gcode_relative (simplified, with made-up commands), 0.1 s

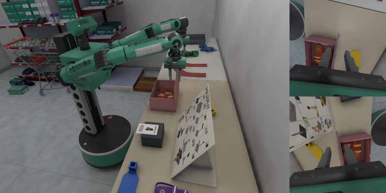R 778 -106 1065, 0 0 -100, -98 -20 0, 36. L 708 252 1072, 0 -1 -100, 98 20 0, 36. Base. Camera 1031 -920 1524, -41 73 -55, 90 43 -9

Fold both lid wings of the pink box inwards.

T1 G91 G1 X-0.2 Y0.2 Z-1.6 A0.0 B0.0 C0.0 S31.9
T2 G91 G1 X0.1 Y0.1 Z-1.1 A0.0 B0.0 C0.0 S32.2
